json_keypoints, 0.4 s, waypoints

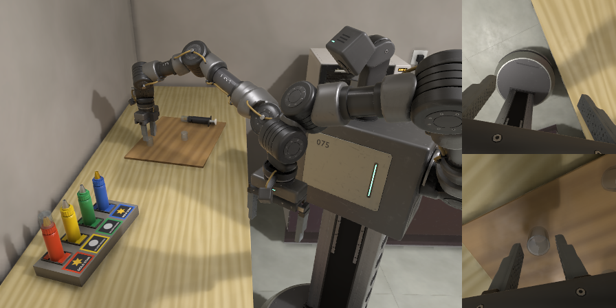R 70 -849 55, 0 0 -100, -97 -26 0, 44. L 384 -46 213, 0 0 -100, 0 -100 0, 110. Base. Camera 938 256 742, -69 -53 -49, -62 79 1
{"right": {"points": [70.4, -848.9, 174.6, 101.0, -840.4, 54.6, 39.1, -856.8, 54.7]}, "left": {"points": [384.2, -45.6, 333.5, 384.1, -110.6, 213.4, 384.1, 19.4, 213.5]}, "base": [0.0, 0.0, 0.000]}

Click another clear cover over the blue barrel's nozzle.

{"right": {"points": [70.5, -849.1, 154.1, 101.1, -840.7, 34.0, 39.3, -857.0, 34.2]}, "left": {"points": [383.9, -46.0, 333.1, 383.9, -110.9, 213.1, 383.9, 19.1, 213.1]}}
